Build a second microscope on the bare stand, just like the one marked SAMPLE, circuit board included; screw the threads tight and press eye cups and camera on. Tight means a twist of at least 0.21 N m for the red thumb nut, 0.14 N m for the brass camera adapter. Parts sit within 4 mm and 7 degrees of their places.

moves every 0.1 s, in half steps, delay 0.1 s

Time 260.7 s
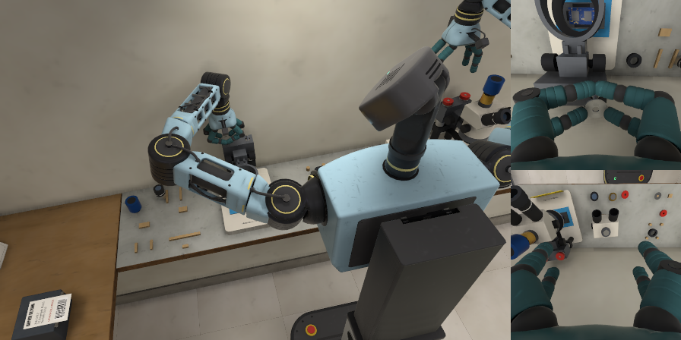C547 R620648472500600500402500481101t518441631i519559631m481559631r481441631e670628426 L460702470501600500402501481000t519505607i519494607m481483609r481517609e440646395

L501510497
L501510497
L501510497
L501510497
L501510497
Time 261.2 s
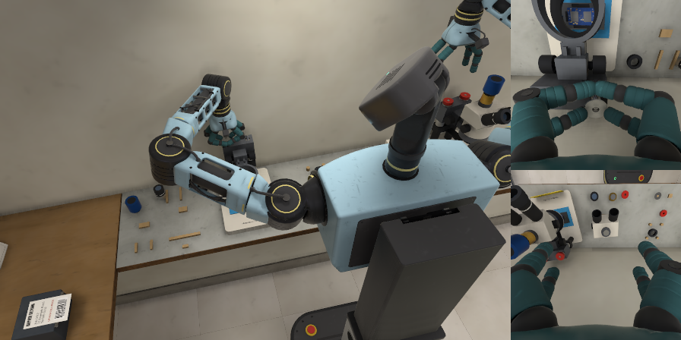C547 R620648472500600499402500481101t518441631i519559631m481559631r481441631e670628426 L460705470500600499402500481000t519505607i519494607m481483609r481517609e440646396

L499512498
L499512498
L499514498
L501514497
L501512497
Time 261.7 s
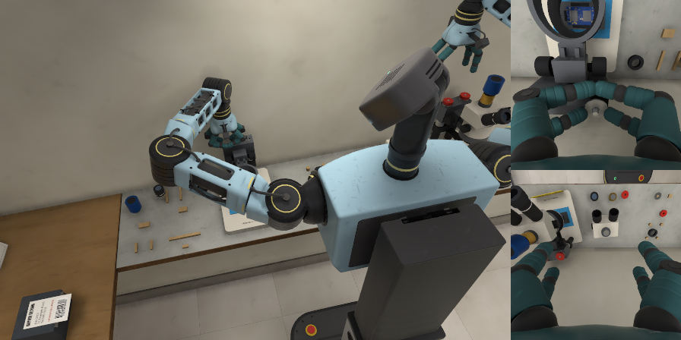C547 R620648472500600500402500481101t518441631i519559631m481559631r481441631e670628426 L460707470500600500402500481000t519505607i519494607m481483609r481517609e440647396

L501510497
hold
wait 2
Lt500498498i500504496m500509494r500491494
Lt500506500i500496499m500503497r500497497
Lt500514502i500487502m500497500r500503500
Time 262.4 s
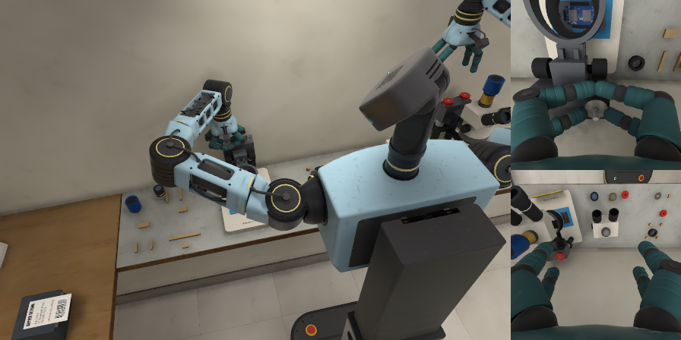C547 R620648472500600500402500481101t518441631i519559631m481559631r481441631e670628426 L460709470500600500402500481000t519505607i519494607m481483609r481517609e440648396

Lt500514502i500484502m500494500r500506500
Lt500512501i500487502m500493501r500507501
Lm500495501r500504501
hold
hold
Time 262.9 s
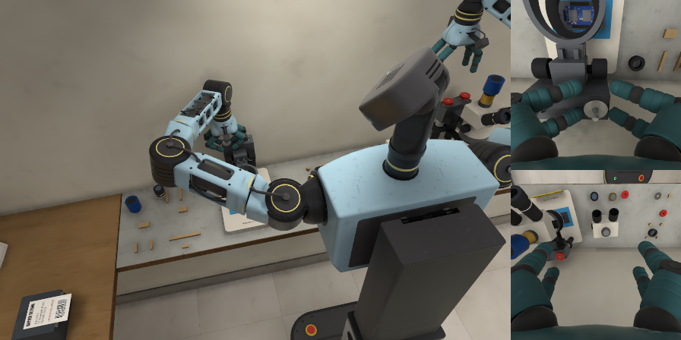C547 R620648472500600500402500481101t518441631i519559631m481559631r481441631e670628426 L460709470500600500402500481028t519522609i519478609m481478609r481523609e440648396

hold
Lm500498501
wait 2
L499492498
L501480497m500499501
L501462497
L505450496m500501500
L520448490
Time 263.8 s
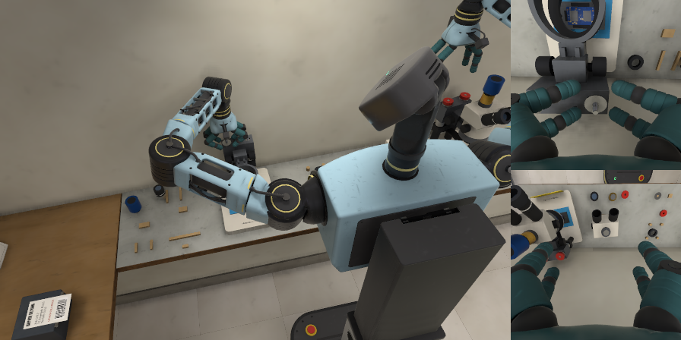C547 R620648472500600499402500481101t518441631i519559631m481559631r481441631e670628426 L460705470500600500402500481030t519523609i519477609m481475610r481523609e440647396

L539458484e504480499
L569478472e504482500
L591498462
L609518453
L619532452500500500500
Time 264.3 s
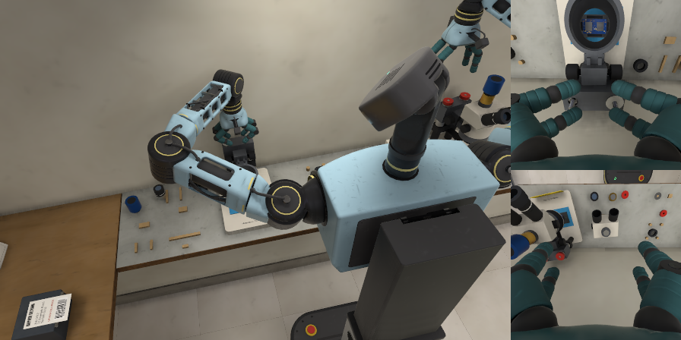C547 R620648472500600499402500481101t518441631i519559631m481559631r481441631e670628426 L471700466500600500402500480030t519523609i519477609m481476610r481523609e440644395

L622542450
L622548450e518496536
L622552449e522496543
L620556449e530496553
L620558449e537500561
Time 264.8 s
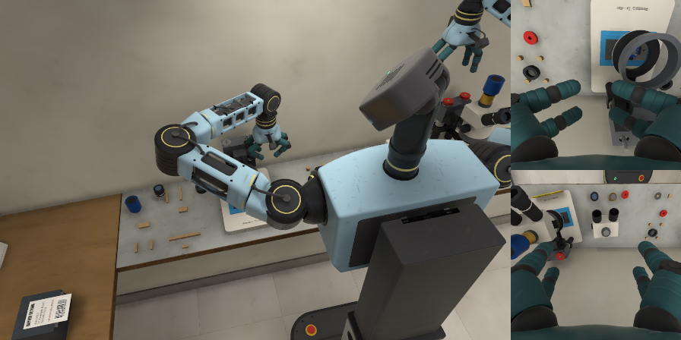C547 R620648472500600499402500481101t518441631i519559631m481559631r481441631e670628426 L493708457499600500402499480030t519523609i519477609m481476610r481523609e443643400

L619560452e544500567
L619562452
L616564451
L616566451
L616568451
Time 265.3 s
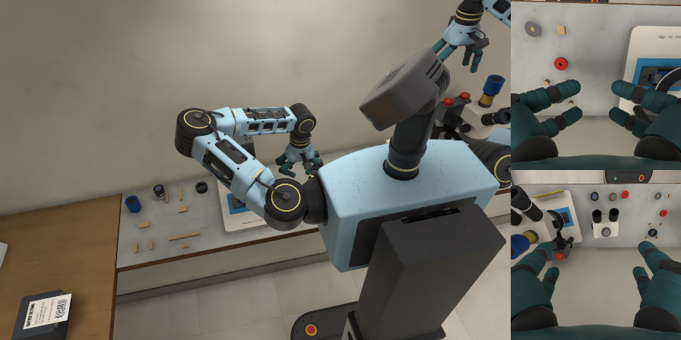C547 R620648472500600500402500481101t518441631i519559631m481559631r481441631e670628426 L519721447499600500402498480030t519523609i519477609m481476610r481523609e452643414

L614570451
L612572452
L609574455e603540566
L604576457
L591574462
